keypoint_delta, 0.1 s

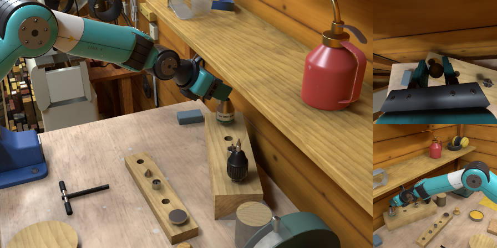R 73 524 973, 72 58 39, 47 0 -88, 33. Camera 703, -1 54 84, 100 2 0

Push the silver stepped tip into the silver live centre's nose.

R512499518518497473487497531
